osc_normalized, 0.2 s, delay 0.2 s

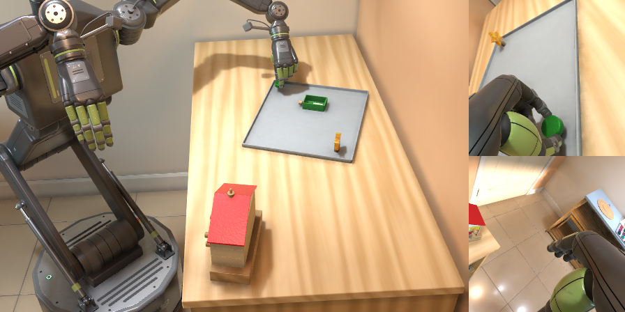R 472 -160 360, -1 0 -100, 94 -34 0, 96, tips 15 -12 123, 21 106 124, 4 106 125, -13 107 122, -28 104 102. L 264 625 37, 0 0 -100, -82 58 0, 13, tips 15 -27 124, 15 -65 125, 7 -44 68, -10 -40 60, -21 -40 55. Base. Camera 1353 -618 1000, -58 54 -61, 71 71 -4

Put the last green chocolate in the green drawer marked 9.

[0.000, 0.000, 0.000, 0.000, 0.000, 0.000, -1.00, 0.000, 0.000, 0.000, 0.000, 0.000, 0.000, 0.000, 0.000, 0.000, 0.000, 0.000, 0.000, 0.000, 0.000, 0.000, 0.301, 0.008, 0.034, -0.002, 0.000, 0.260, 1.00, 0.000, 0.000, 0.000, 0.000, 0.000, 0.000, 0.000, 0.000, -0.009, 0.000, 0.000, 0.000, -0.001, -0.002, -0.007, 0.000, 0.000, 0.000]
